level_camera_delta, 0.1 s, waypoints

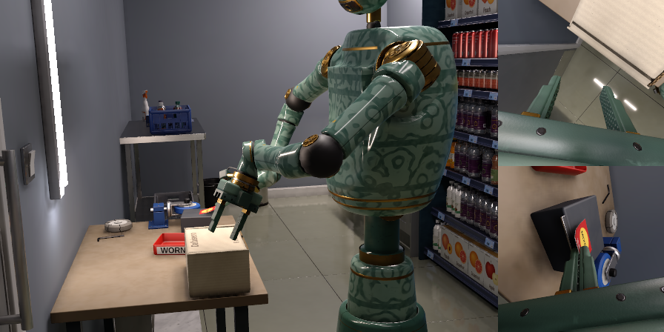R -125 516 2098, -87 50 0, -50 -87 0, 0. L -80 431 1472, -43 88 -20, 80 47 38, 55. Base. Camera 1417, -1 18 98, 100 4 0

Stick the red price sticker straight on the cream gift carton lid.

R501477497500500500499 L501500501500500499500 B500500500
